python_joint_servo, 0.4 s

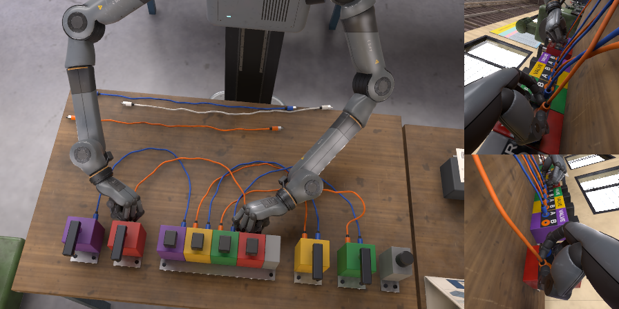R joints 36 66 -66 73 -5 25 26, 669 -306 41, 66 3 -75, 21 95 23, 0, tips 12 35 106, 25 55 110, 6 45 63, -14 43 57. L joints 32 34 -55 74 -7 13 21, 672 26 45, 69 -32 -65, -13 83 -55, 1, tips 16 -33 108, 25 -56 109, 6 -45 64, -14 -43 56. Torso joints 709. Base. Camera 992 -4 1234, -43 -2 -90, -10 99 2
right.servo_j([0.631, 1.148, -1.151, 1.271, -0.083, 0.436, 0.460])
right.gripper.move(0.000)
right.move_thumb(0.012, 0.035, 0.106)
right.move_index(0.025, 0.055, 0.110)
right.move_middle(0.006, 0.045, 0.063)
right.move_ring(-0.014, 0.043, 0.057)
left.servo_j([0.557, 0.598, -0.957, 1.287, -0.118, 0.228, 0.359])
left.gripper.move(0.001)
left.move_thumb(0.016, -0.033, 0.108)
left.move_index(0.025, -0.056, 0.109)
left.move_middle(0.006, -0.045, 0.064)
left.move_ring(-0.014, -0.043, 0.056)
torso.move(0.709)
base.move(0.000, 0.000, 0.000)

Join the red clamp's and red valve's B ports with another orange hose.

right.servo_j([0.647, 1.142, -1.160, 1.257, -0.085, 0.448, 0.465])
right.move_thumb(0.023, 0.065, 0.086)
right.move_index(0.023, 0.026, 0.083)
left.servo_j([0.563, 0.598, -0.965, 1.285, -0.118, 0.221, 0.364])
left.gripper.move(0.004)
left.move_thumb(0.016, -0.031, 0.108)
left.move_index(0.025, -0.059, 0.109)
left.move_ring(-0.014, -0.043, 0.057)
